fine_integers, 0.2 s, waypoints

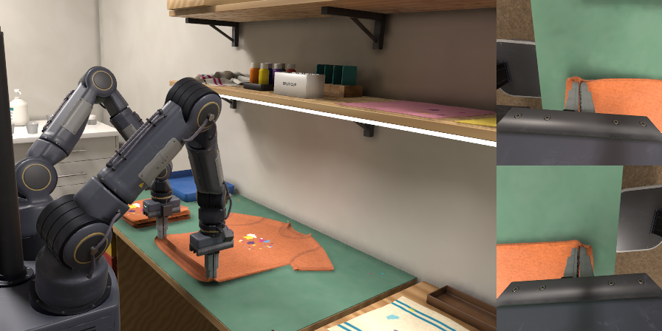R 436 -101 32, 0 0 -100, -100 1 0, 2. L 441 213 32, 0 0 -100, 100 -1 0, 2. Base. Camera -155 -1041 615, 58 78 -24, 81 -59 4
43572,-10145,3211,-22099,22293,-34,220,44125,21263,3190,22284,22137,30,218,0,0,0

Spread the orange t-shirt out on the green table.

43402,-10338,6157,-22106,22198,-184,0,43825,21012,6166,22220,22069,137,0,0,-20,0
